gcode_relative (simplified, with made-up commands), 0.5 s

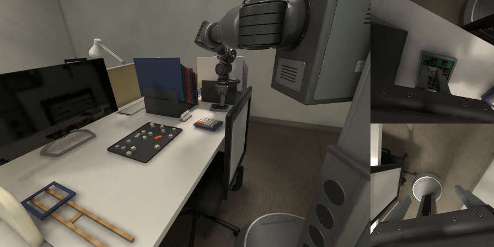R 351 -163 1034, 0 0 -100, 0 -100 0, 110. L 625 199 788, 0 0 -100, -93 37 0, 18. Camera -436 486 1184, 90 -4 -43, -7 -100 -6

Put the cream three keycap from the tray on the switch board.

T2 G91 G1 X0.1 Y0.1 Z-2.5 A0.0 B0.0 C0.0 S22.5
